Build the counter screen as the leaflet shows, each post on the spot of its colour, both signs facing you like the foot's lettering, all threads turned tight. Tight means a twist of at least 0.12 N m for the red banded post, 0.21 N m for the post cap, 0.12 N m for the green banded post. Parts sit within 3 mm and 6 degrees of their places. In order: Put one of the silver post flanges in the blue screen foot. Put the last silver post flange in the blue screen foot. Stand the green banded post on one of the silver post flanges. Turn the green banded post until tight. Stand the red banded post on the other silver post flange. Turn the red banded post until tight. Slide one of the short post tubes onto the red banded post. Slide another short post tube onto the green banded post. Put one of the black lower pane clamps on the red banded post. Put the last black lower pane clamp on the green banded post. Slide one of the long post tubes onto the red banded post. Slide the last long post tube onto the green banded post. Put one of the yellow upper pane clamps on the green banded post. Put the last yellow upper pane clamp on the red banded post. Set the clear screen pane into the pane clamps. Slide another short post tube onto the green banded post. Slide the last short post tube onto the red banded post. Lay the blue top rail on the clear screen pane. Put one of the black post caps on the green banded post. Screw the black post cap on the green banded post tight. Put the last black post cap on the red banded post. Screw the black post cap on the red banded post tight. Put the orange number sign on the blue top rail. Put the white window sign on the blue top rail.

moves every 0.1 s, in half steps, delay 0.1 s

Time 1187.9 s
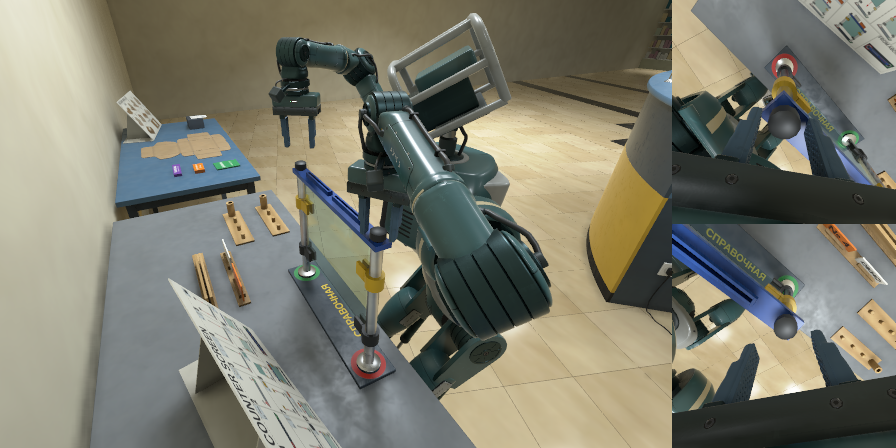C531 R477570467500600500402500519056e517530529 L519584383499600499409500541046e536553315

L499500498500422500500
L500500500500462500500
L500500500500490500500e507494501
hold
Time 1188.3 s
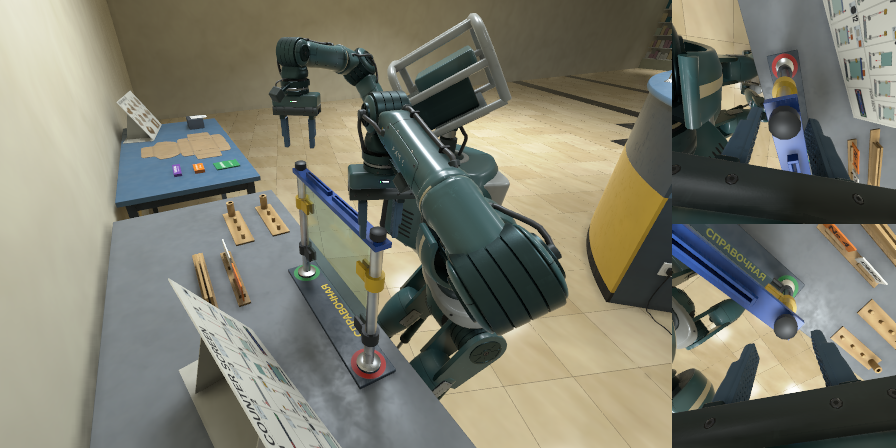C531 R477570467500600500402500519056e517530529 L519584383500600499400500496046e538551315

L500500500500500500496
hold
L500500500500500500496
L500500500500502500496
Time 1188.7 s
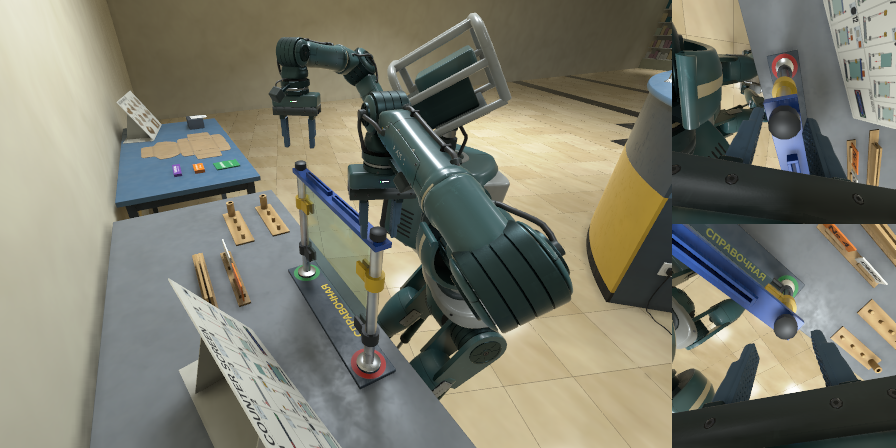C531 R477570467500600500402500519056e517530529 L519584383500600499400500496041e539551315

hold
L500500500500500500496
hold
L500500500500500500496
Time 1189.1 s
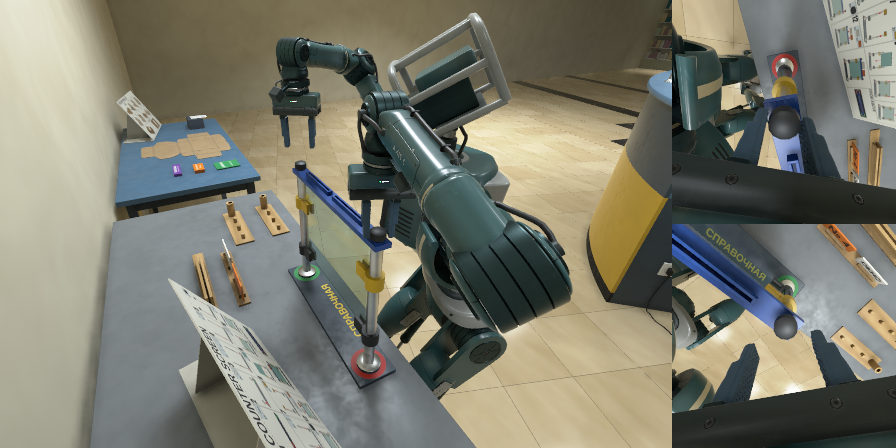C531 R477570467500600500402500519056e517530529 L519584383500600499400500497034e539551315

hold
L500500500500500500496
hold
L500500500500500500496
L500500500500524500500
L502500499500568500500
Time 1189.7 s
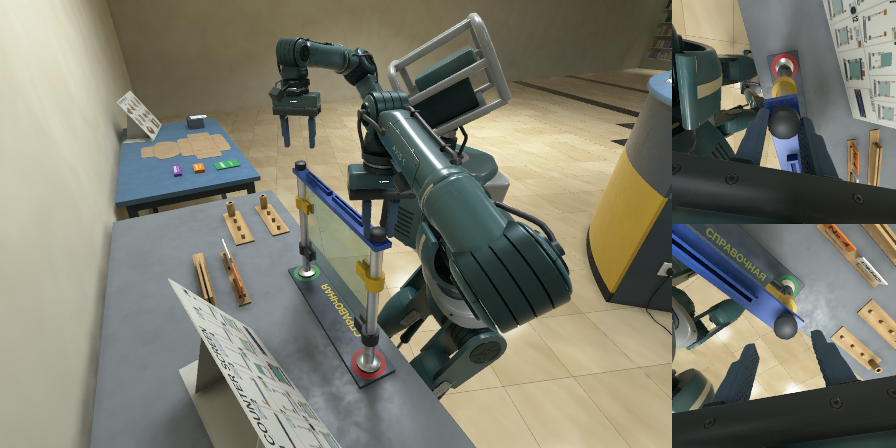C531 R477570467500600500402500519056e517530529 L518584383500600499400500498032e539551315

L503500501500602500500e479514498
L502500499501612497500
L502500499501614497500e478518499
L502500499502614499500
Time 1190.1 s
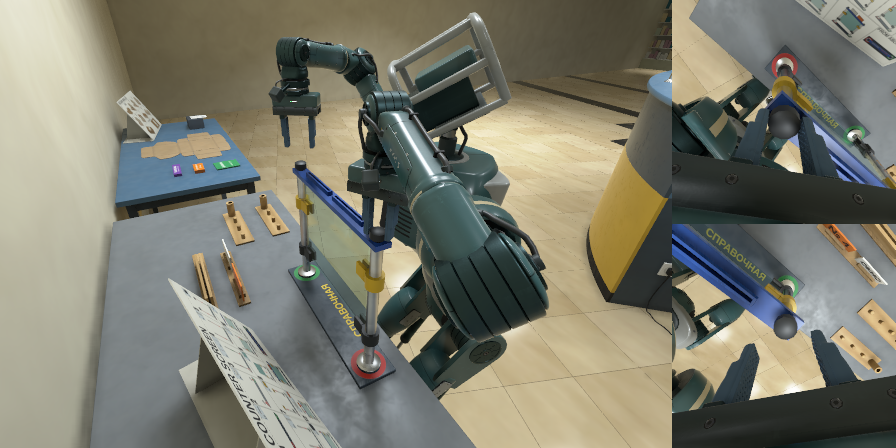C531 R477570467500600500402500519056e517530529 L519584383499600499423500564032e535553315

L502500499500614500500e478516501
L501500497499614498500
L502500499499614498500
L501500497502614499500e477520504
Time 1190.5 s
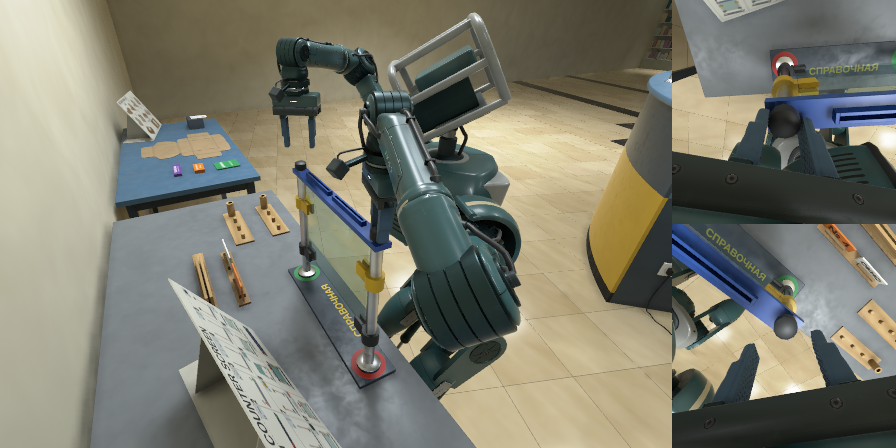C531 R477570467500600500402500519056e517530529 L519583383499600499494501600032e530557315

L499500498502614499500
L497502499502612499500
L498502501499614498500e468522508
L500500500499614498500e481512506
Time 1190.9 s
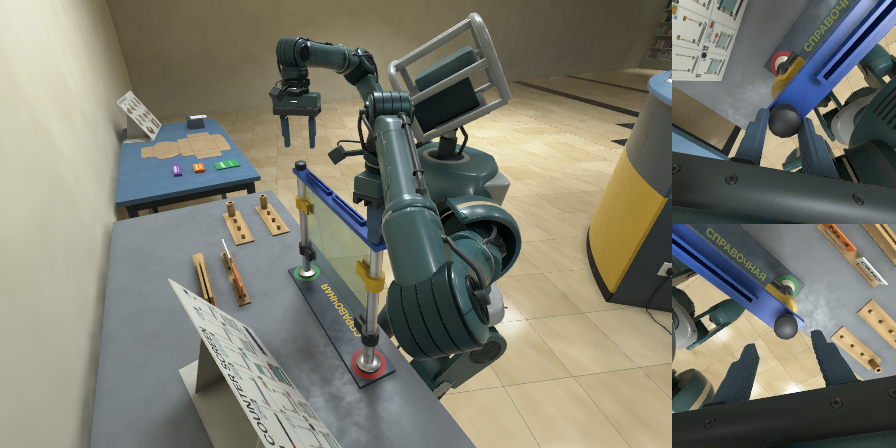C531 R477570467500600500402500519056e517530529 L519583382500600500569500573032e524562315

L500500500500590500500e492506501
L500500500502546499500
hold
hold
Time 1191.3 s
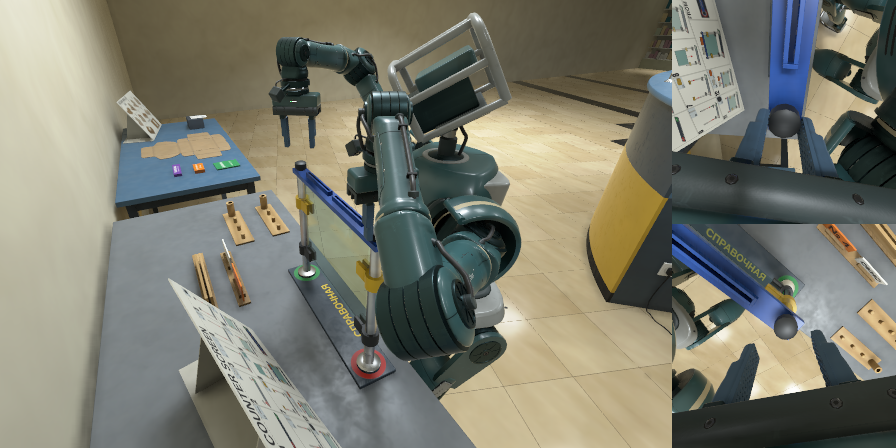C531 R477570467500600500402500519056e517530529 L519584382500600500595500530031e522564316

R456490496494486501500 L501500502500502500523
R414484491487474501500 L501496502
R397498485486468502500e444522468 L501474502e518472501
R401518479486468502478e443526467 L500450500e538448502
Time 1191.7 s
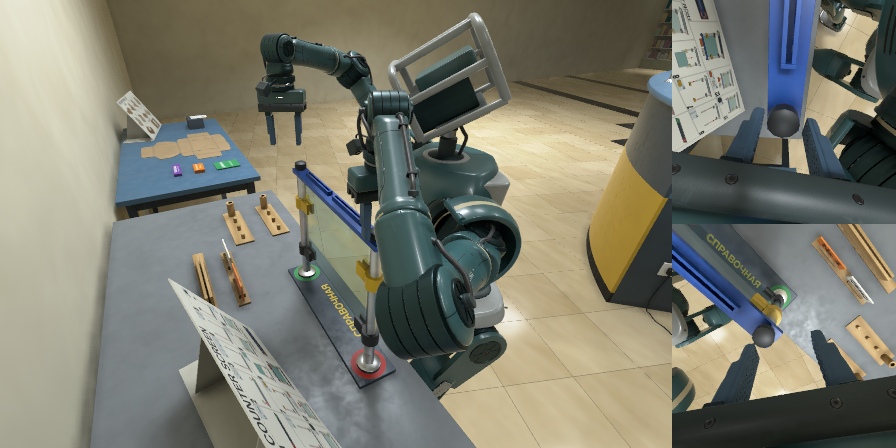C531 R465568465500600494400501507056e512532527 L519583383500600500596500529046e522564317

R409540473486470502500e441534467 L502436499e548438504
R419558471487474499500e441540472 L500440500e547442507
R428574471488478499500e445542476 L498462501e531462506
R437582473491480500500e452544480
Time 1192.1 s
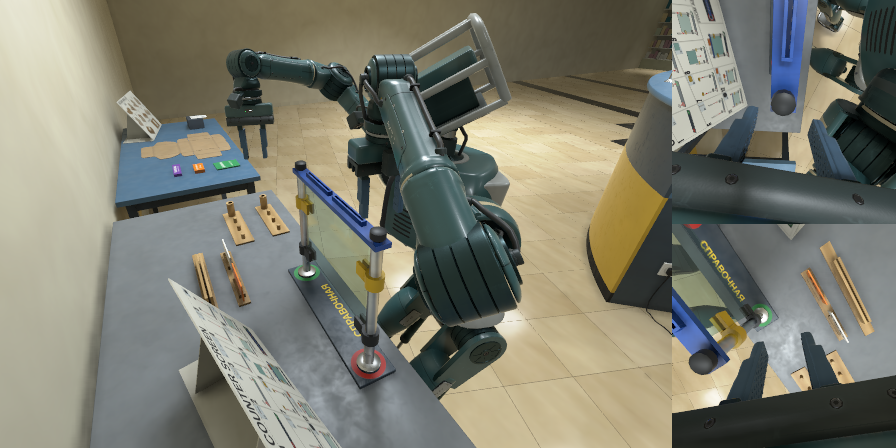C531 R447577460503599485401501486034e500539520 L519570383500600500596500529054e531552317

R446590474492482501500e457546482
R453594478491484500500e460548485
R460596481493486499500
R464598483494488501500
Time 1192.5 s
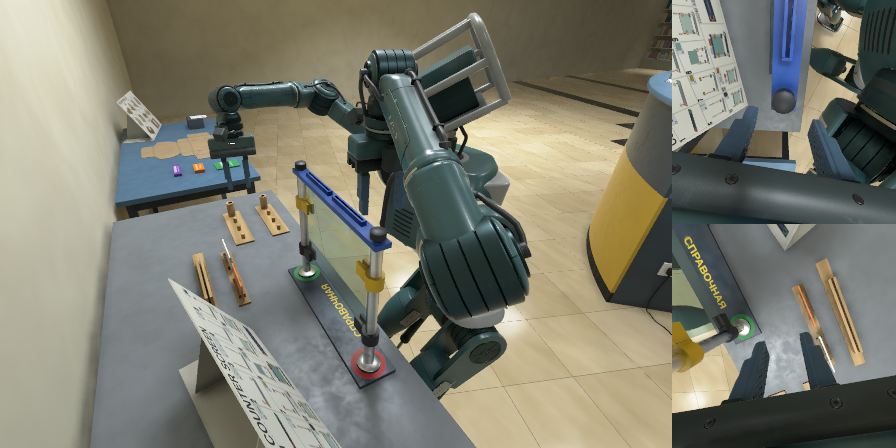C531 R436596454506598479404501473034e490549516 L519570383500600500596500529054e532550318

R468600488496488500500
R472600491495488498500e472552486
R475602494495490498500e474552486
R476602496496490500500e477556488
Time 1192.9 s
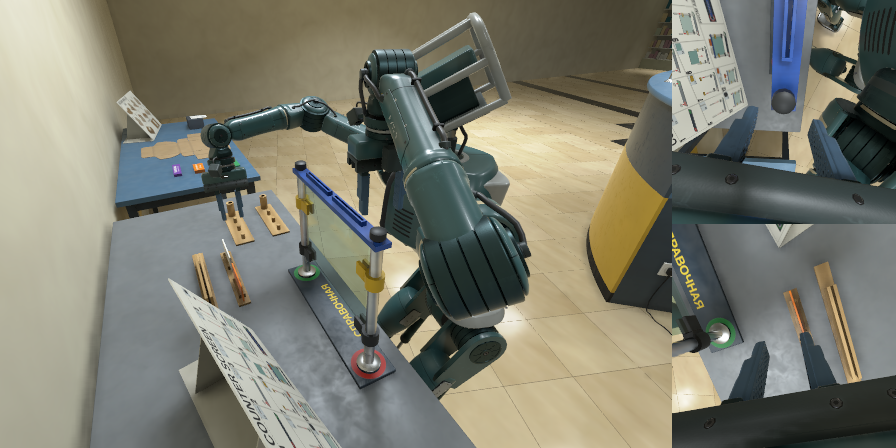C531 R429618452510597476407501464034e483560513 L519570383500600500596500529054e532550318

R480604500496490500500e477558488
R482604504496492500500e482556490
R484604509497492499500
R485596511497492499500
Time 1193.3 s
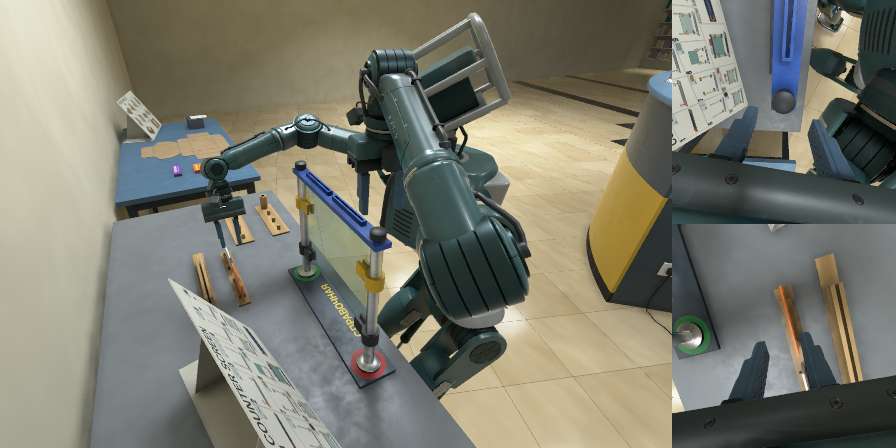C531 R425640452512596474409500458034e478572510 L519570383500600500596500529054e532550318

R491560509
R497520503
hold
hold
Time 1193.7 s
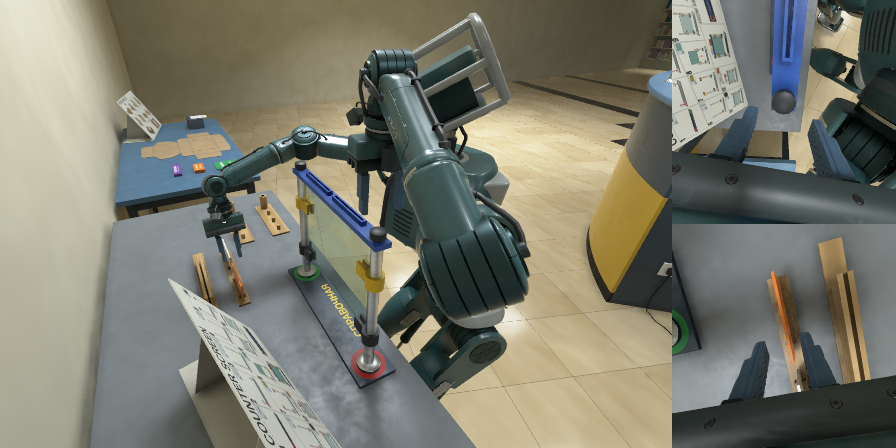C531 R423650453514595473411500455034e477581509 L519570383500600500596500529054e532551318

R505526487
R510552474
R512566473
R509560481
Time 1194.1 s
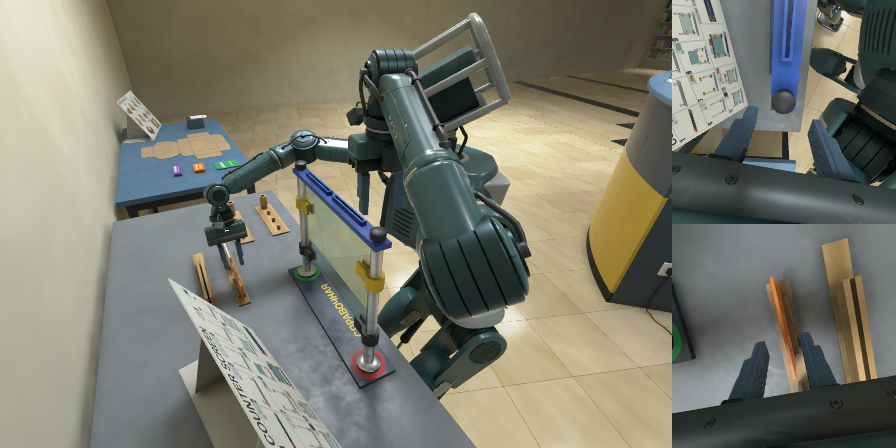C531 R424657450514595474411500455034e476584508 L519570383500600500596500529054e532551318

R507548486e497520484
R504532489
R503516497
R502506499
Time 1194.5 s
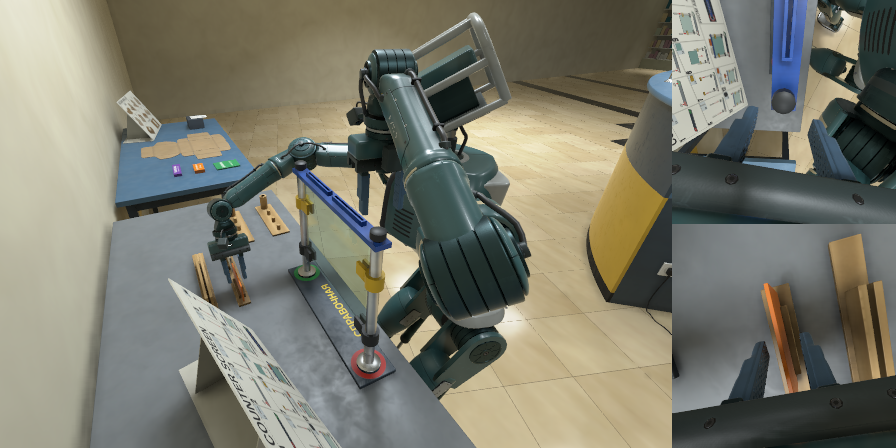C531 R426666447514595473411500455034e475589504 L519570383500600500596500529054e532550318

hold
R500498500500500500466
hold
hold
hold
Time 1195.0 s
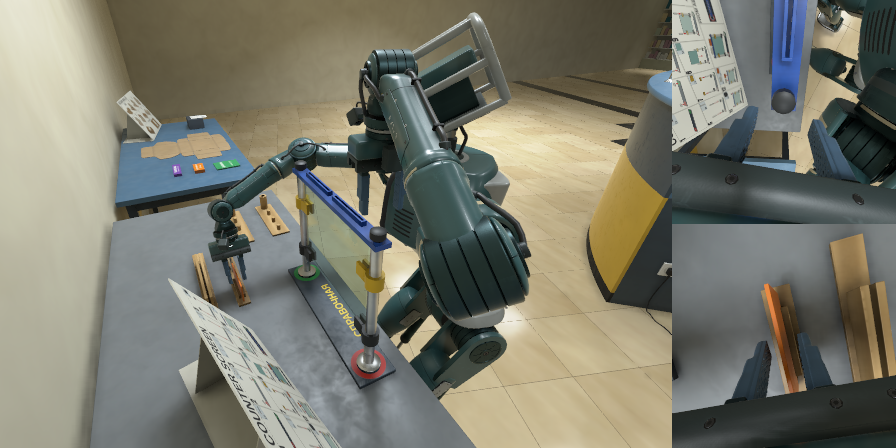C531 R426667447513595473411500455025e475589504 L519570383500600500596500529054e532550318

hold
hold
hold
hold
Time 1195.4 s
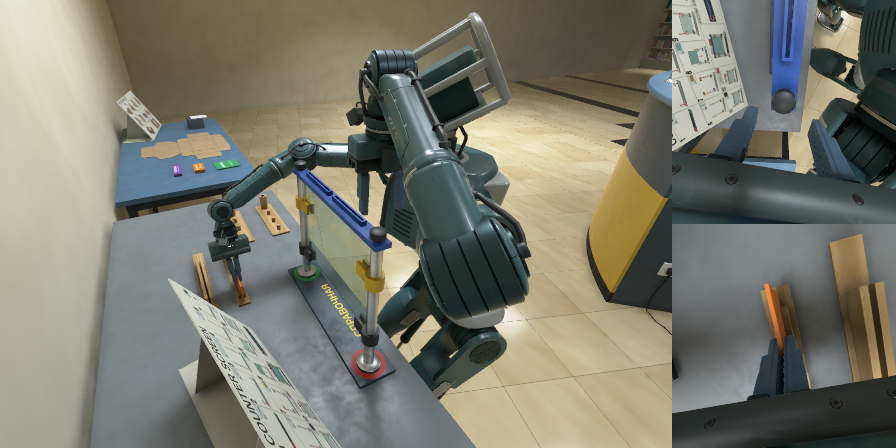C531 R426666447513595473411500455003e475589504 L519570383500600500596500529054e532551318

R500480500
R500458500
R500444500
R502440499
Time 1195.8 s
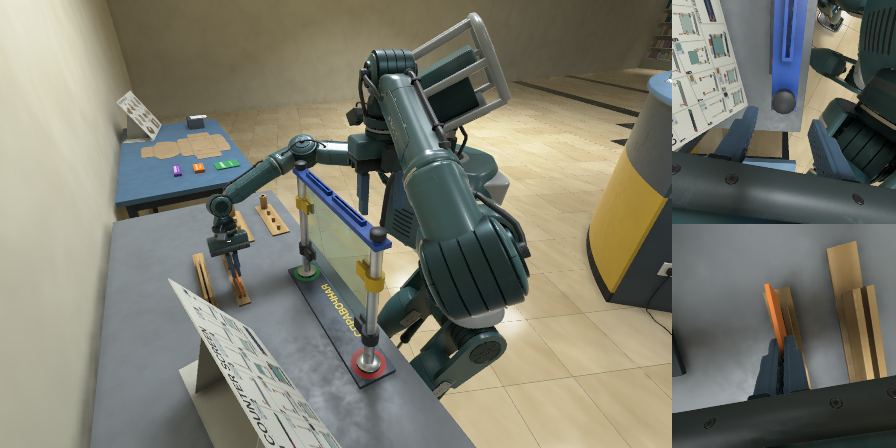C531 R426661447513595473411500455003e475587505 L519570383500600500596500529054e532550318

R512424501
R522404501e514436526
R529394500e519430527
R533394500e520436524
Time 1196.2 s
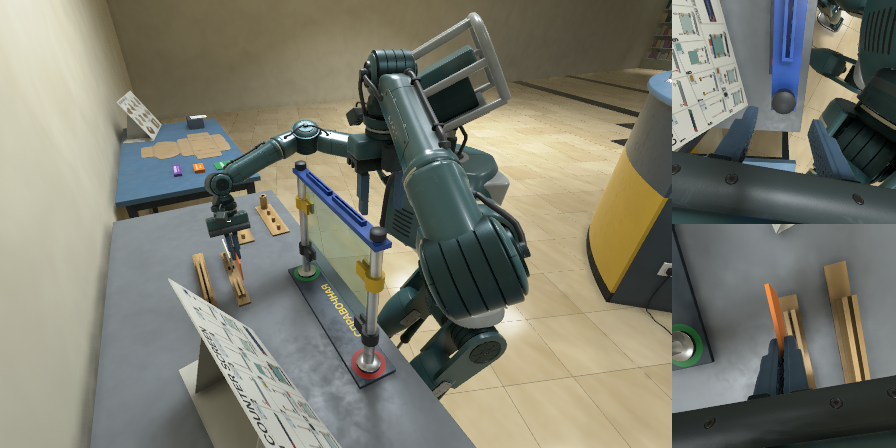C531 R429643447513596473411499455003e477577510 L519570383500600500596500529054e532550318

R533394500e522442523
R532392499e523444518
R534394498500498500500e524448513
R536396497e525450511
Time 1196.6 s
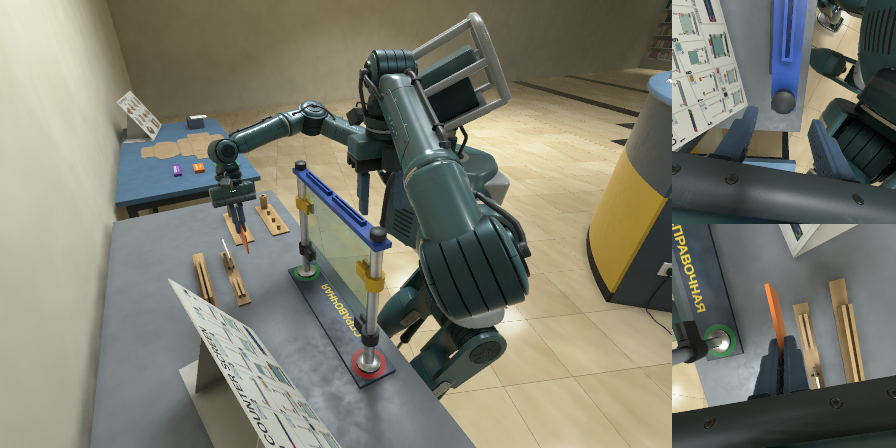C531 R436621447513596474411500455003e482564514 L519570383500600500596500529054e532550318

R538396496e526450508
R540396495e527452505
R541396493e527454501
R544398491e526458499
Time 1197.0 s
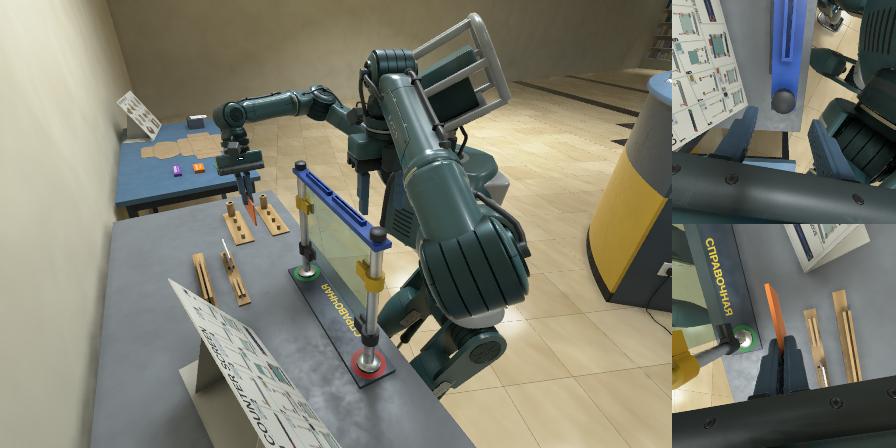C531 R444598446513596474411499455003e488553517 L519570383500600500596500529054e532550318

R548402489e527458497
R552404489e529458496
R560408486e531458497
R568414485e532460499
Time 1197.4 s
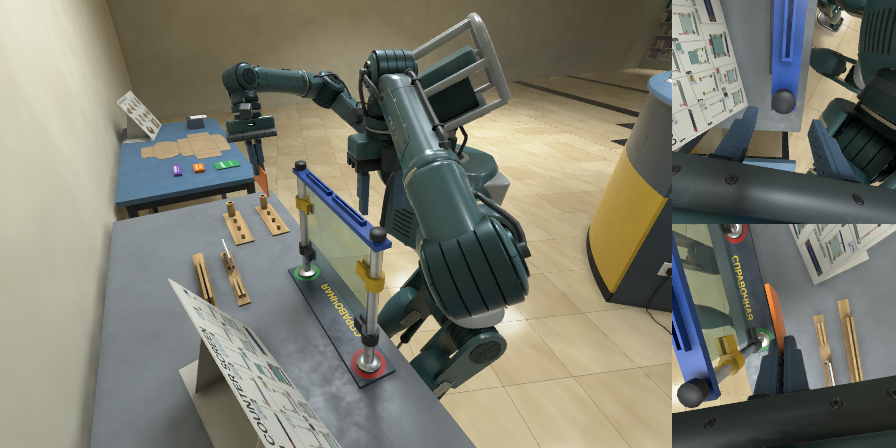C531 R455578444513596474411500455003e494544516 L519570383500600500596500529054e532551318

R578426484499498498500e535464504
R588440486e538468511
R597466491e539476524
R604492497e541482536
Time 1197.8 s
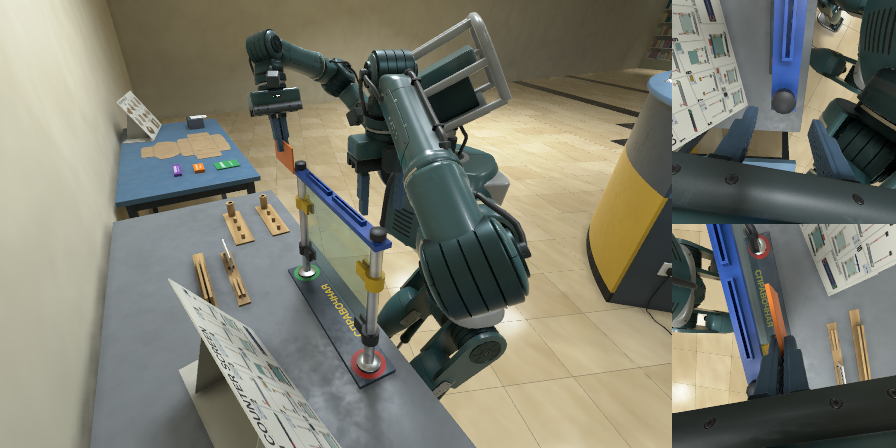C531 R473563441513596474411500455003e501536517 L519570383500600500596500529054e532550318

R605516505e529500549
R595528512e516516550
R558522511e506516532
R520510504
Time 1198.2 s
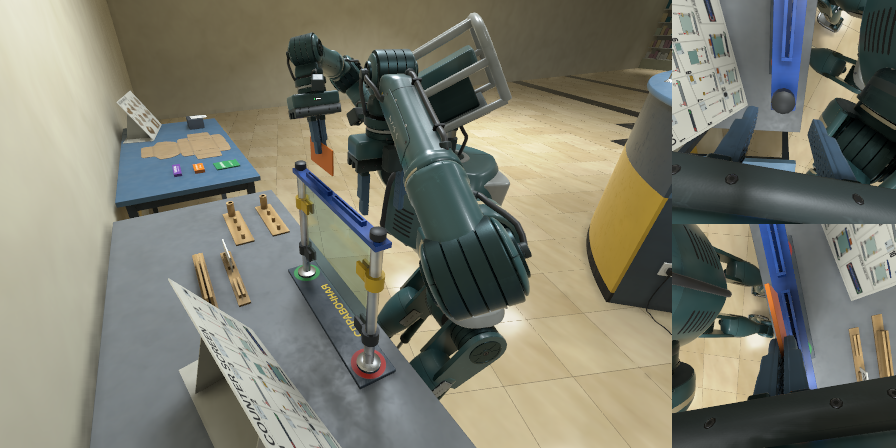C531 R494567443513596474411500455003e508535526 L519570383500600500596500529054e532551318

R502502499500500500500
hold
R497500499
R489508496503500503500
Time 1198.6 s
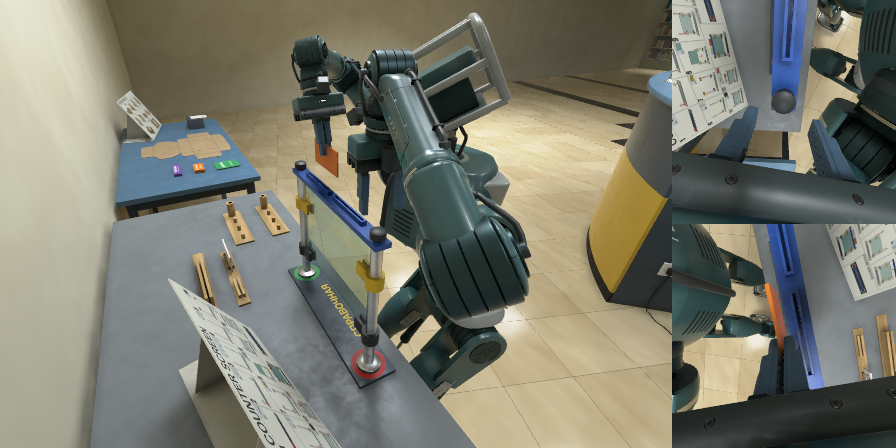C531 R495567443513596474411500455003e508536528 L519570383500600500596500529054e532551318

R481518491509500505500
R477522488512502508500
R478520490512502508500
R487512495
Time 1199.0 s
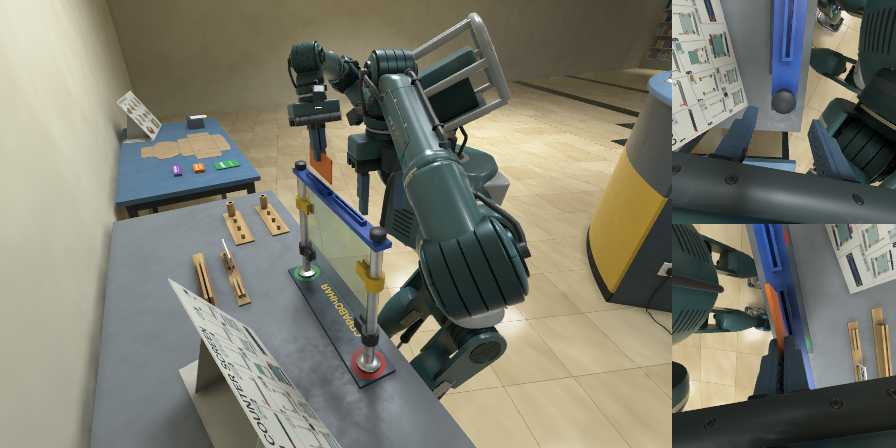C531 R491571441509598480411499455003e507535524 L519570383500600500596500529054e532551318

hold
R500500500
hold
hold
R502504499
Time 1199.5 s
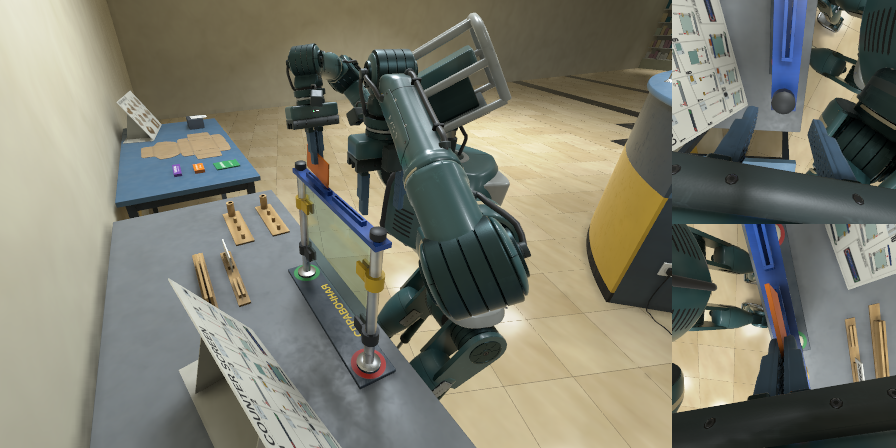C531 R490572441508598482411499455003e506534522 L519570383500600500596500529054e532551318

R502510499
R502516499
R500516500
R500510500503500501500
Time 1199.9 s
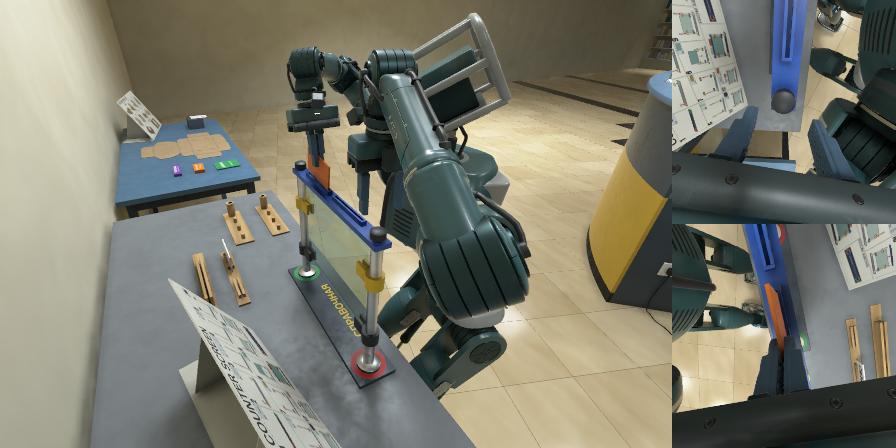C531 R490574440508598482411499455003e506535522 L519570383500600500596500529054e532551318

hold
R500500500500500500500
hold
R500500500
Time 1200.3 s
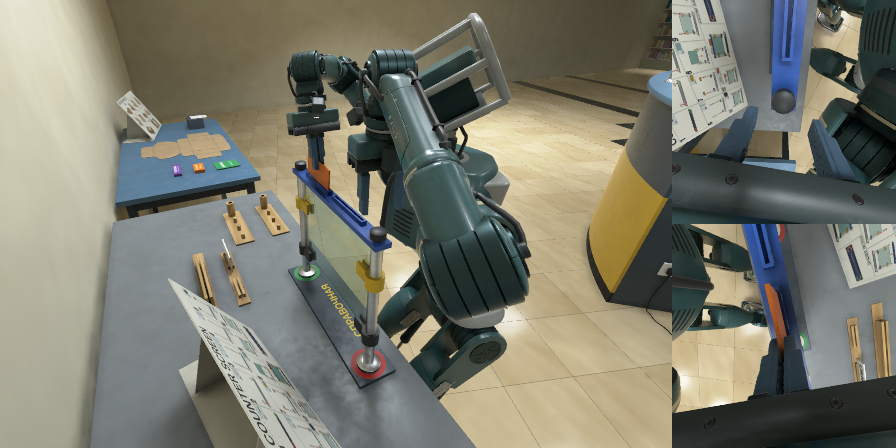C531 R490575440508598483411499455003e505535522 L519570382500600500596500529054e532551318

R502500495
R505500491
R504500494497500499500
R501502497495500498500
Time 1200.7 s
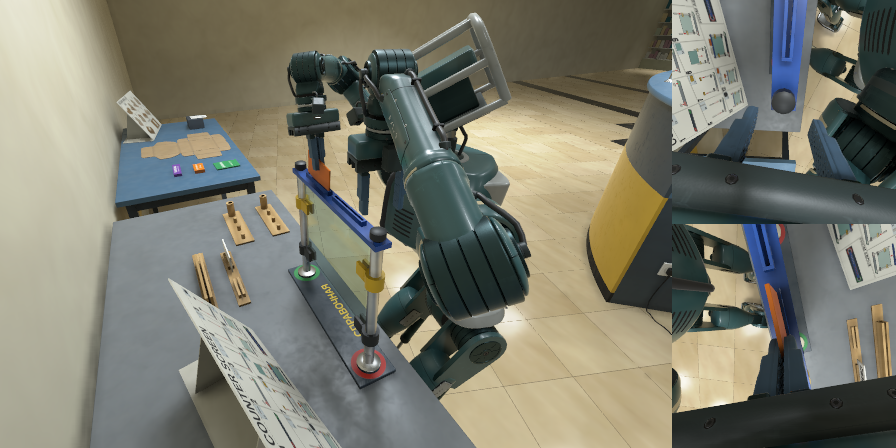C531 R490575440508598483411499455003e505535522 L519570383500600500596500529054e532551318

R500504500492500497500
R500504500491500495500
R500504500491500495500
R500504500492500497500
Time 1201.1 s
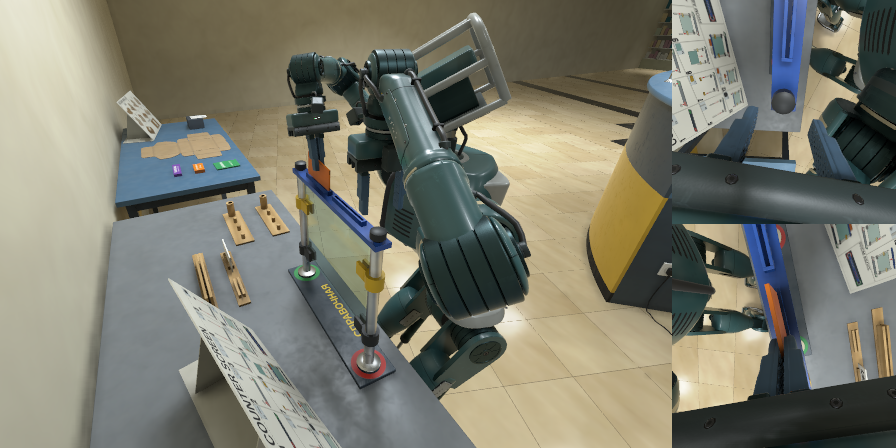C531 R490576440510597478410499455003e505536524 L519570383500600500596500529054e532551318

R500504500492500497500
R500506500494500496500
R500510500
R500512500
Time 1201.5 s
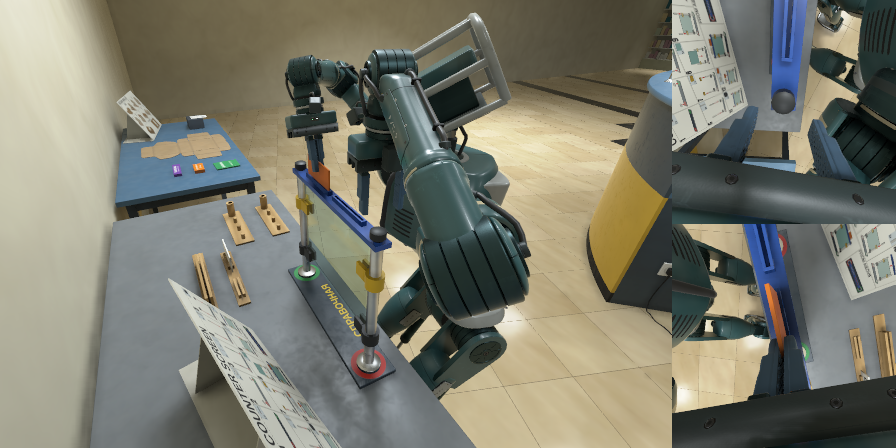C531 R490577441512596474411499455003e504538527 L519570383500600500596500529054e532551318

R500510500
hold
hold
R500506500 L463498491507486501500
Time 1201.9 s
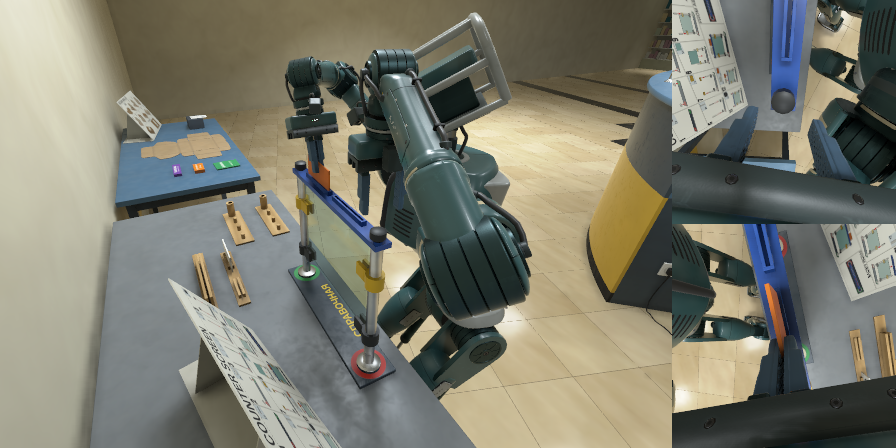C531 R490577441512596473411499455003e504539527 L519570383500600500596500529054e532551318

R498500501 L426496483512472503500
R498500501 L410496477513464505500e498518490
R500500500500500500531 L411496479514464507500e501512493
L411494479513464509500
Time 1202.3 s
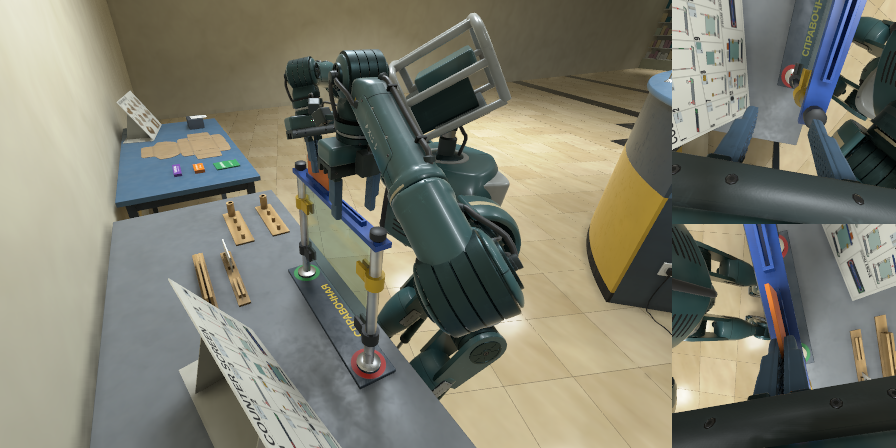C531 R490577441513596473411499455004e504539527 L504569379497600508588499547054e531554316

R499496503e507494501 L409496478511466510500
R495474509 L409496478512466512500
R493450514 L409494478512464512500
R492440517 L410494477510464513500e489502505
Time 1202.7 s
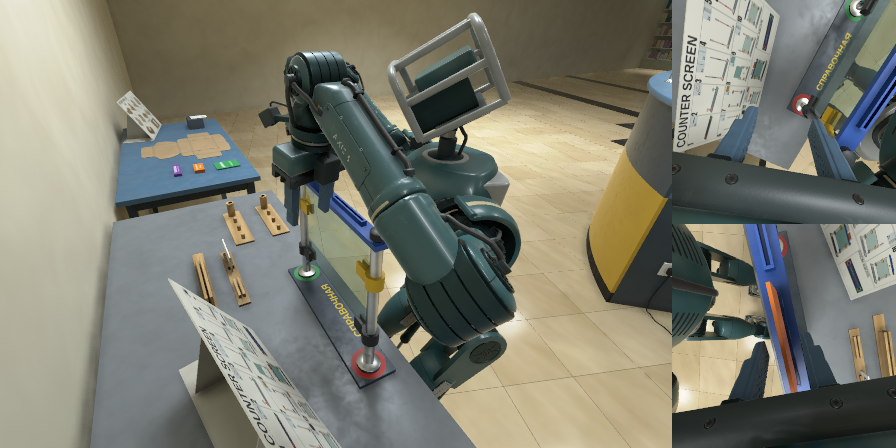C531 R490574442512596473411499455034e505538527 L485568374487598515573499568054e529556316

R490442518500496500500 L409494478508464514500e490498507
R477458513500484500500 L409494478508466514500e486498508
R461474507503470501500 L408494476508466514500e483498510
R451484504504462500500 L407496474507464516500e483500510
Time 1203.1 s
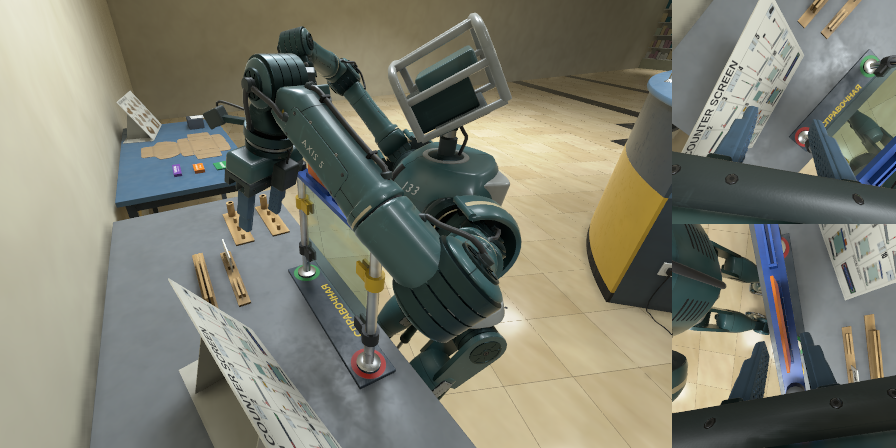C531 R486563445514596474414499448034e506536526 L466567370475595517554499584054e526557317

R452484506503460501500 L414496475507466515500e482496513
R454488510502462504500 L447496485504478509500
R452492511502462504500 L480496496
R454498510503462503500
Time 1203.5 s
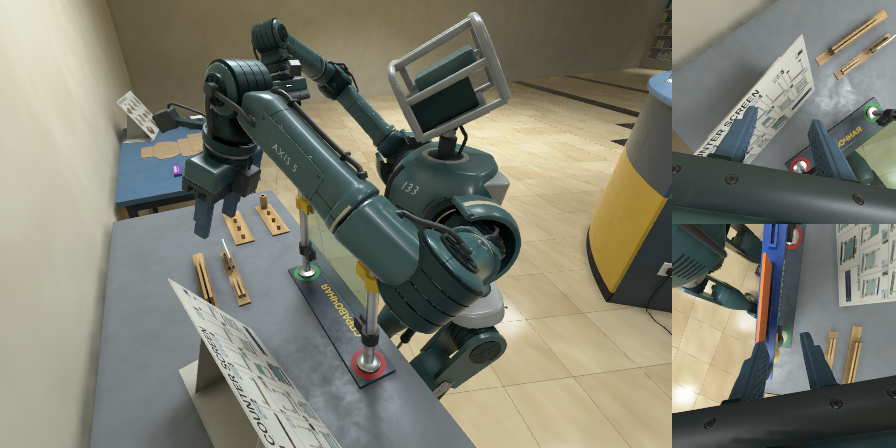C531 R475560446519596481433499426034e499538518 L452566366464592515537499593054e523556320

R453504508502462504500
R452508511502462504500
R451512513502462504500e491500467
R453516513502462504500e504488470
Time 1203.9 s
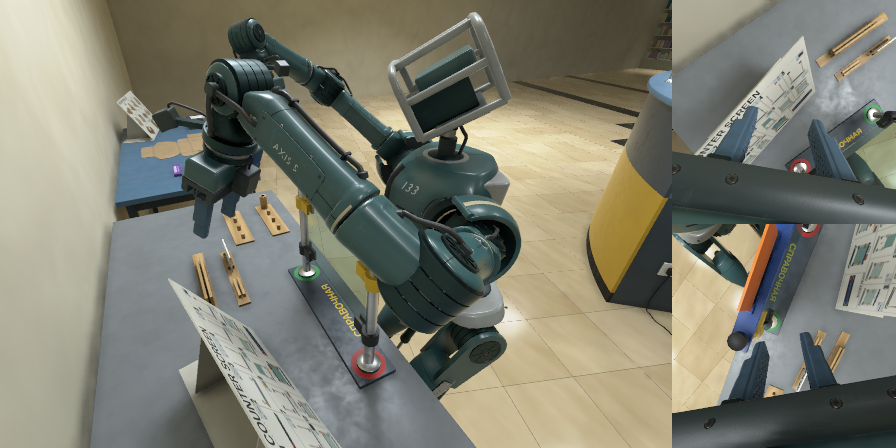C531 R465560448522597489456500410034e494541510 L452566366464592515537499593054e523556320

R455518512500462504500e506486471 L500500500
R454522514500462504500e500494471
R452528515500462504500e493502475
R452532515500462504500e488510479
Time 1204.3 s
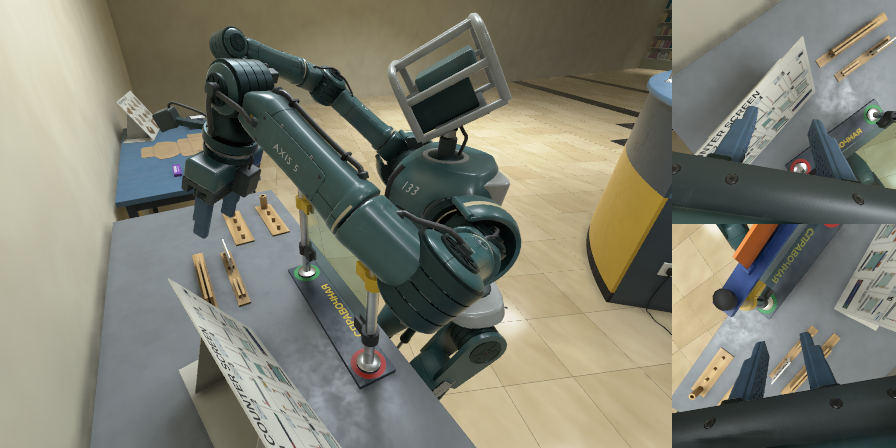C531 R455565451521598496483499402034e494539503 L452566366464592515537499593054e523556320

R455536516500460504500e484518483
R455540518500462504500e482522489
R455542516498462505500e482524490
R455544516498462505500
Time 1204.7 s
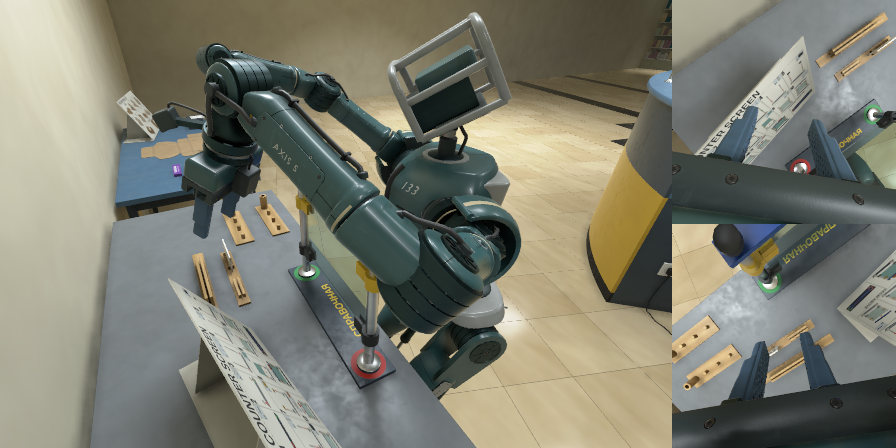C531 R445572455519598502511499401034e490542500 L452566366464592515537499593054e523556320

R455546518498462505500
R458548519498462505500
R460550518498462505500
R460552518500462504500
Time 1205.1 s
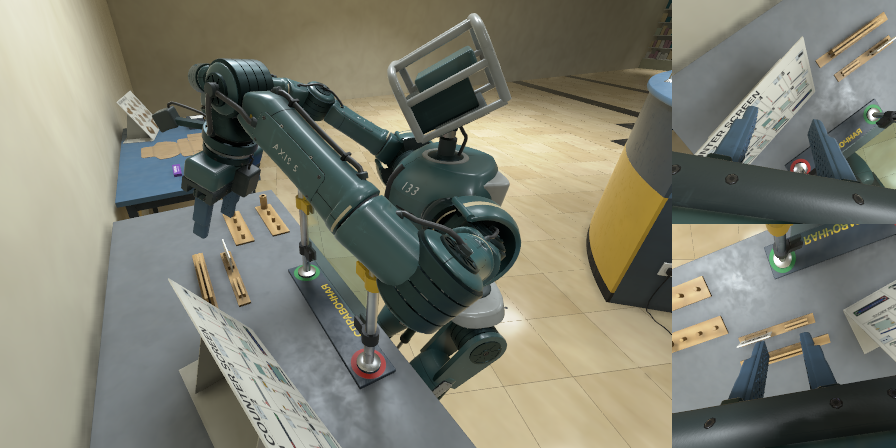C531 R436582459515599505539499408034e486548499 L452566366464592515537499593054e523556320

R461554520499462503500
R463556519497462503500
R463556519495462504500e490522511
R465558520497462503500
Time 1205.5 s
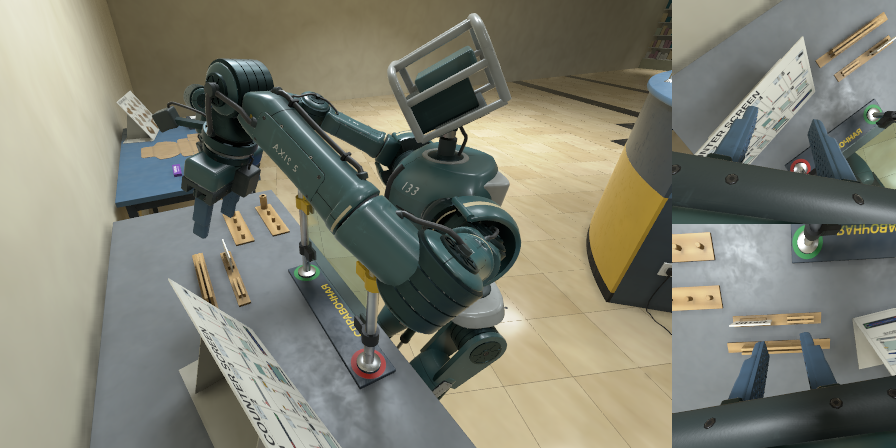C531 R427594463511599508563499423034e483555500 L452566366464592515537499593054e523556320

R467560519497462503500
R469560519497462503500
R470560520497462503500
R472560520497462503500
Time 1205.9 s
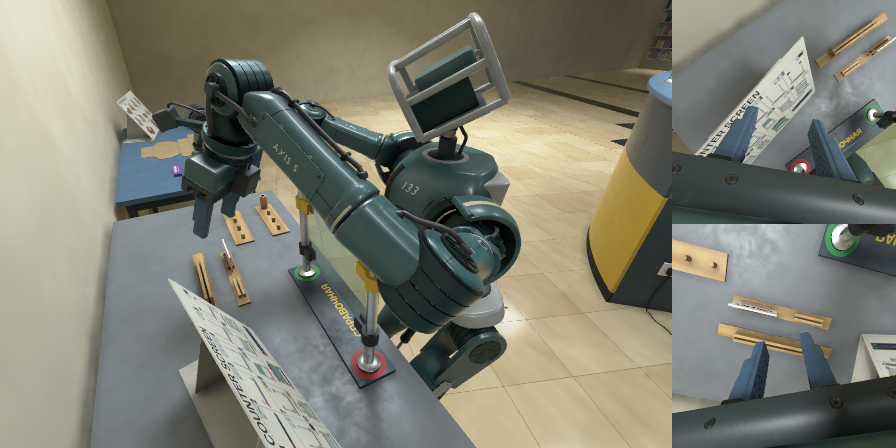C531 R420606467506599508583499444034e480561502 L452566366464592515537499593054e523556320

R474560521495462502500
R476560520495462502500
R478560519496462502500e493528510
R480560520496462502500e496522511
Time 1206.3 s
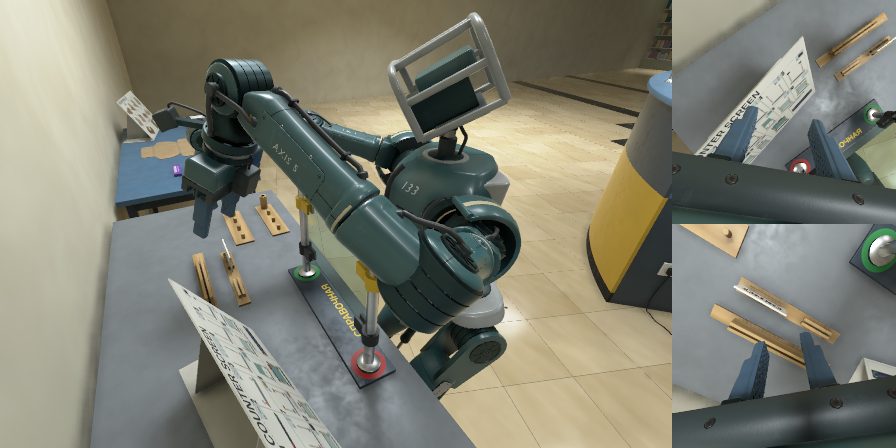C531 R415619471503600507595499470034e478568505 L452566366464592515537499593054e523556320

R482558519496462502500e497524512
R485558520496462502500
R487556519496462500500
R489554518496462500500
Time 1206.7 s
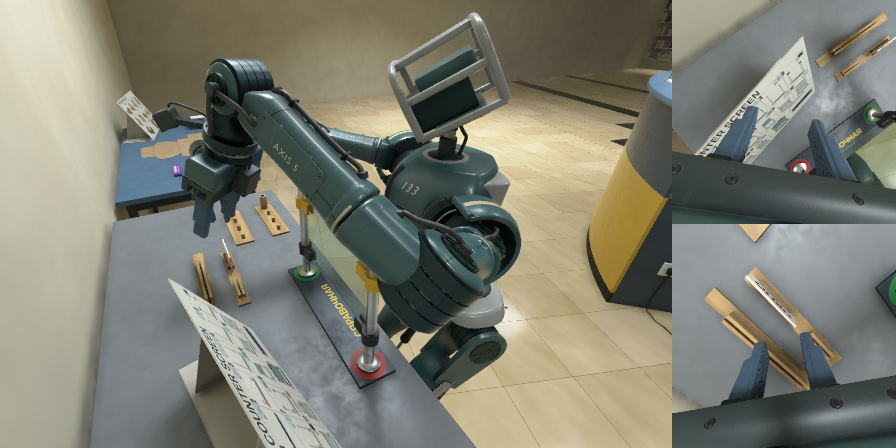C531 R411632475501600505600499498034e477574507 L452566366464592515537499593054e523556320

R491554519496462500500
R495552518496462500500
R498550519496462500500
R499546518496462500500
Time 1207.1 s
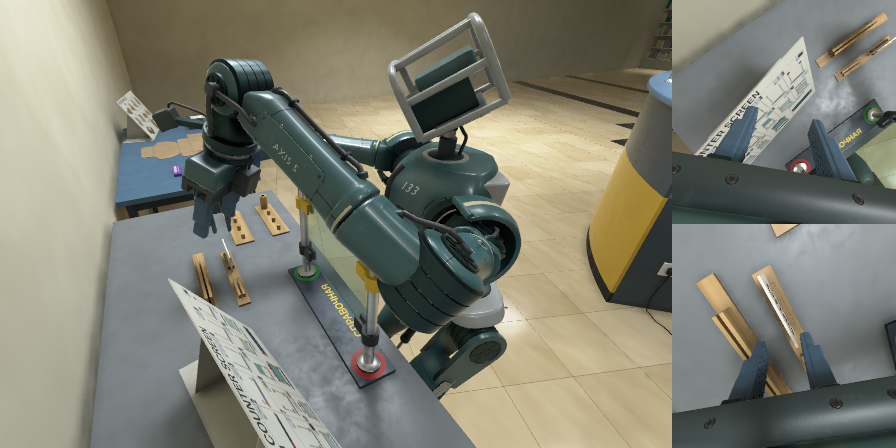C531 R409643479500600502597499526034e477581510 L452566366464592515537499593054e523556320

R501542517496464500500
R500526511498478501500
hold
hold
